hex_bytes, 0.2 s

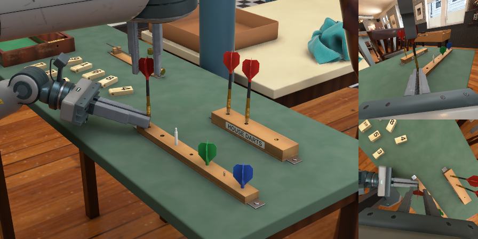R -74 430 1125, 1 100 0, 99 -1 -16, 33. L -85 549 1126, 95 26 -16, -16 -1 -99, 6. Base. Camera 1432, -1 44 90, 100 2 0

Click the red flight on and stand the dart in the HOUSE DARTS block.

7FE8007FC800800800FFB8028027FC800800800FFF800800800
